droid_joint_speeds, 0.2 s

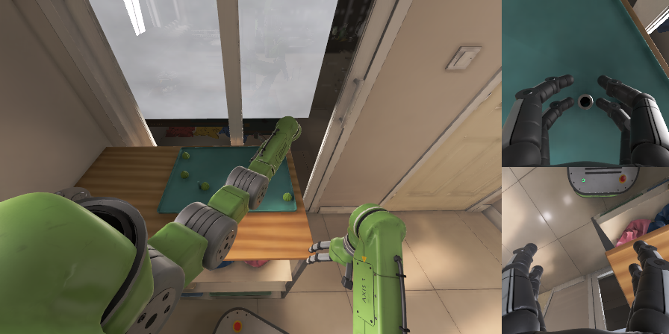R joints -15 -51 95 75 105 165 30, 369 -120 60, 0 0 -100, 0 100 0, 126, tips 18 -74 147, 18 74 147, -18 74 147, -18 -74 147. L joints -4 53 13 32 109 119 -44, 699 278 50, 3 50 -87, 100 -7 0, 31, tips 18 24 147, 18 -24 146, -18 -24 147, -18 24 147. Torso joints 636. Base. Head 25 46. Camera 107 34 664, 63 29 -72, 42 -91 0

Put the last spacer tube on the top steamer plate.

[0.00, 0.00, 0.00, 0.00, 0.00, 0.00, 0.00, 0.00, 0.000, 0.000, 0.000, 0.000, 0.000, 0.000, 0.000, 0.000, 0.000, 0.000, 0.000, 0.000, 0.00, 0.01, -0.02, 0.00, 0.01, -0.02, 0.01, 0.86, 0.000, -0.044, 0.001, 0.000, 0.038, -0.003, 0.000, 0.045, -0.002, 0.000, -0.042, -0.001, 0.000, 0.000, 0.000, 0.00, 0.00, 0.00]
